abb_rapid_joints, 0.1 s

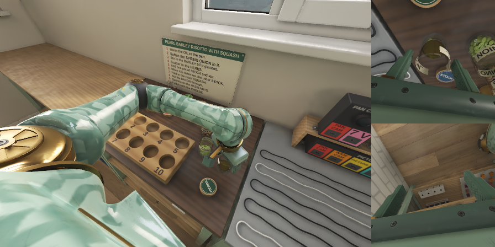R joints 57 115 -128 102 117 -14 -37, 29 -605 728, 0 -1 -100, -1 100 -1, 110. L joints 81 36 -84 121 97 -106 95, 441 103 875, 20 -7 -98, 38 92 1, 72. Torso joints 275. Base. Head 40 45. Camera 154 52 1312, 54 45 -71, 64 -77 0
T_ROB_R: MoveAbsJ [57.3,115.0,-128.3,101.6,117.4,-13.7,-37.1], vmax, fine, tool0;
T_ROB_R: g_MoveTo 110.0;
T_ROB_L: MoveAbsJ [81.5,35.9,-84.1,120.9,97.2,-106.2,94.9], vmax, fine, tool0;
T_ROB_L: g_MoveTo 72.0;
Set_torso [274.8];
Set_base [0.0,0.0,0.0];
Set_head [40.1,45.1];

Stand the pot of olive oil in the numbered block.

T_ROB_L: MoveAbsJ [81.4,36.1,-84.1,121.0,97.1,-106.2,94.8], vmax, fine, tool0;
T_ROB_L: g_MoveTo 40.0;
Set_base [0.1,-0.2,0.0];
